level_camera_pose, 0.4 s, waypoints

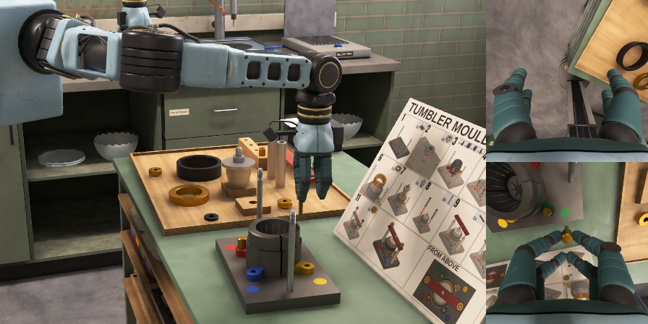R 128 459 1178, 0 100 0, -9 0 100, 11, tips 19 -13 131, 19 14 131, -19 5 129, -19 -7 129. L -268 329 1761, 0 100 0, 68 0 -73, 112, tips 19 66 131, 19 -66 131, -19 -66 131, -19 66 131. Base. Camera 576, 0 32 95, 100 -1 0
R532615545500600500491500600011t500500500i500500500m500500500r500500500 L433582690500600500568500427112t500500500i500500500m500500500r500500500 B500500500

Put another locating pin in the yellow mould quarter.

R536614518500600500539500592000t500512495i500481491m500489494r500511494
